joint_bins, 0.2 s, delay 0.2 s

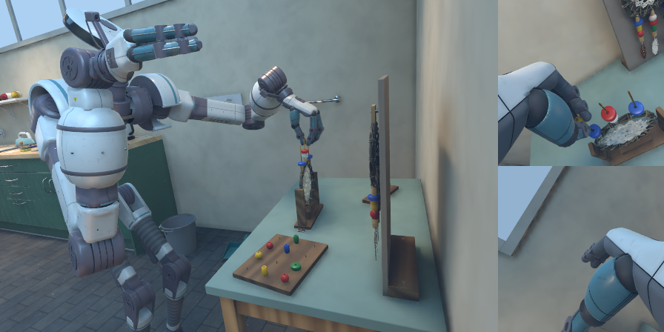R joints 68 14 4 132 19 -82 101, 739 -226 596, 73 68 3, 68 -72 -9, 119, tips 21 -14 152, 30 130 154, 6 130 155. L joints 74 63 -34 122 51 -91 51, 682 347 283, 0 0 -100, -99 -17 0, 3, tips 22 -47 153, 33 -67 154, 9 -73 154. Torso joints 423. Base. Camera 1161 -660 501, -58 77 -25, 81 57 -13

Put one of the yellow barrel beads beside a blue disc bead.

128 128 128 128 128 128 128 255 128 128 128 128 128 128 128 128 128 128 130 125 128 127 131 129 0 128 128 128 128 128 128 128 128 128 128 128 128 128
